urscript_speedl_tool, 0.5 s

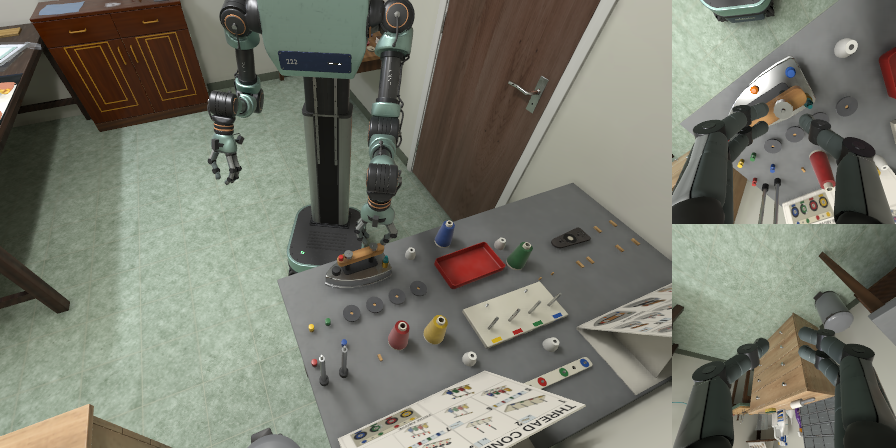R -376 754 851, -15 91 -37, 88 -5 -48, 32, tips 0 -25 145, 12 24 147, -12 24 147. L 109 779 609, 0 100 0, 97 0 -26, 34, tips 0 26 146, 12 -25 147, -12 -25 147. Base. Camera 942, 0 76 65, 100 0 0

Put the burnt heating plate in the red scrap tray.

speedl(in_tool([-0.002, -0.004, 0.002, 0.00, 0.00, 0.00]), a=5) # right
rq_move(190) # right
set_thumb([0.000, 0.000, 0.000]) # right
set_index([0.000, 0.000, 0.000]) # right
set_middle([0.000, 0.000, 0.000]) # right
speedl(in_tool([-0.001, -0.003, -0.001, 0.00, 0.00, 0.00]), a=5) # left
rq_move(187) # left
set_thumb([0.000, 0.000, 0.000]) # left
set_index([0.000, 0.000, 0.000]) # left
set_middle([0.000, 0.000, 0.000]) # left
set_base([-0.005, 0.065, 0.008])
